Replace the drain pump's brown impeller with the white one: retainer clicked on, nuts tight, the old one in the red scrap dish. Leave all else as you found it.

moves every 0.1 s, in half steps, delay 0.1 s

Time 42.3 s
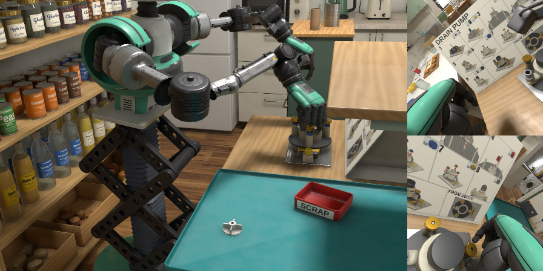C523 R568614527500600500570500429017t514524624i515568625m506543574r490541566l479539560e487574488 L573594592500600500404500528018t515477624i515430625m506456575r490460566l479461559e530558682

Ri500497501
R502500500
Ri500496500
Rt501504499
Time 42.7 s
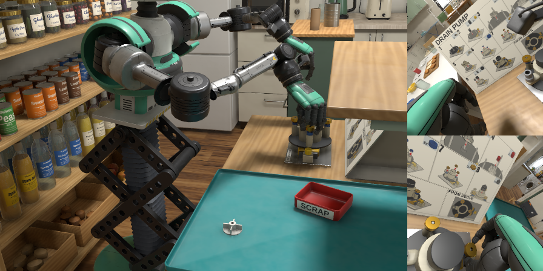C523 R568614527499600500570500429016t514523624i515566626m506543574r490541566l479539560e487574488 L573594592500600500404500528018t515477624i515430625m506456575r490460566l479461559e530558682

Rt501509499i501494498m500500498r500500499l500500499
Rt502515497i502489496m500500497r500500497l501500497
Rt502518495i502487495m500500497
Rm500500497r500500497l501500497
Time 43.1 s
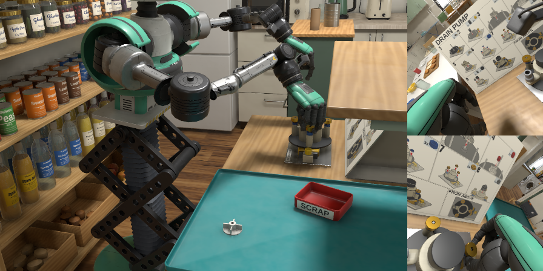C523 R568614528499600500570500429010t513526624i516559624m506543571r490541563l479539557e487574488 L573594592500600500404500528018t515477624i515430625m506456575r490460566l479461559e530558682

Rt503517496i501489497m500500497r500500497
Rm500500497l500500498
Rt504517496m500500497r500500497l500500498
Rm500500497l500501498
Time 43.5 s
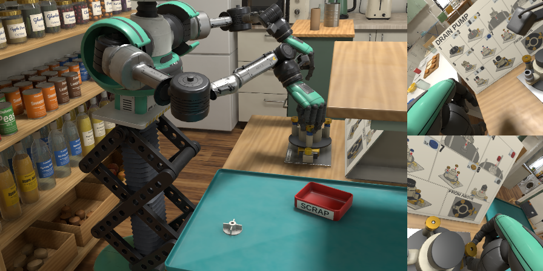C523 R568614528499600500570500429010t513527624i516559624m506544568r490540560l479539555e487574488 L573594592500600500404500528018t515477624i515430625m506456575r490460566l479461559e530558682

Rm500500497r500501497l500501498
R502498498500498500500
R502496498500486500500m500501497r500501498l500501498
R502494498500470498500e481490475
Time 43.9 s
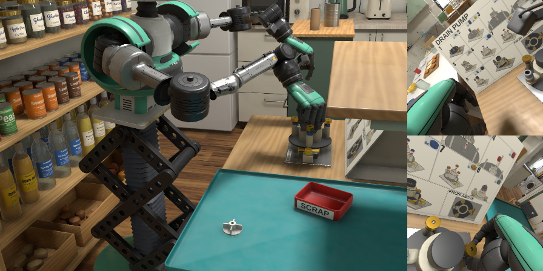C523 R568614527499600500573500432009t513527624i516558624m506544564r490541557l479540552e486574487 L573594592500600500404500528018t515477624i515430625m506456575r490460566l479461559e530558682

R502494498500440498500
R502494498500410500500i502490496r499501499l500501499
R502494498502394500500
R502494500502392500500t502517495i502486495r499501499e452492462
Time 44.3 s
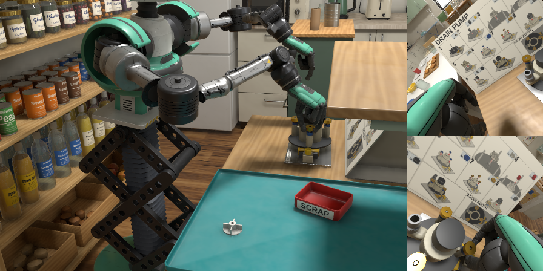C523 R568614527499600499598501481008t515529624i516559624m506545563r490542556l478542551e477573479 L573594591500600500404500528018t515477624i515430625m506456575r490460566l479461559e530558682

R500494500502394498500
R500494502502398498500t501514496r500501500
R500494502504428499500t500512497i503483494
Rt499510497i503485495
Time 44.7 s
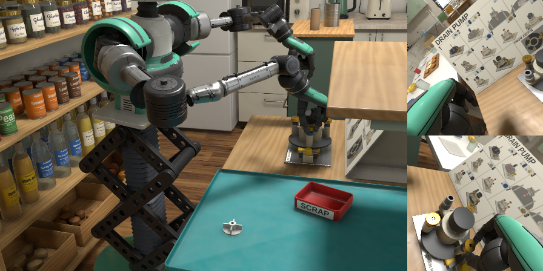C523 R569614527499600499589501545006t516532624i515561625m506545563r490543556l478542551e473572476 L573594591500600500404500528018t515477624i515430625m506456575r490460566l479461559e530558682

R496496501502492498500
Rt499508498i502487496
R496496501t499507498i502488496
Rt499505499i501490497
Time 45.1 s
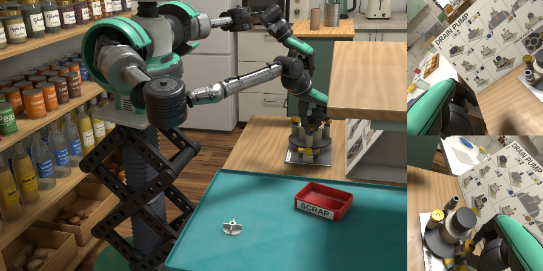C523 R569614527500600500588500547006t515532624i515562625m506545563r490543556l478542551e473573476 L573594591500600500404500528018t515477624i515430625m506456575r490460566l479461559e530558682

Rt500502500i501496499
R496496501500502502500t501500500i501500500
Rt501499500i501501500
R498498502500502500500t500498500i500501500
Rt500497500i500501500
Rt500495500i500503500m500500501
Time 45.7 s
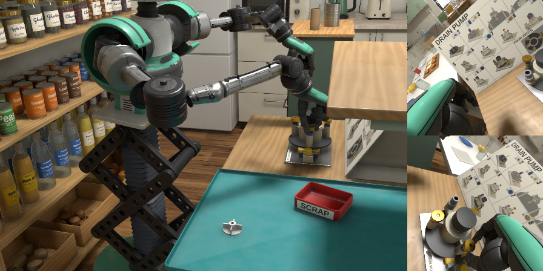C523 R568613527500600500589500546009t515530624i516565626m506545563r490543556l478542551e473572476 L573594591500600500404500528018t515477624i515430625m506456575r490460566l479461559e530558682

R498502500500498500500i500505499m500499505r500500503l500499501
R498506500t500497500i499504499m500500506r500497506l501498505
R500506500500526500500i499502500m500500506r500499504l500498504
R500502500500562500500t500498500m500500506r500498505l501499506
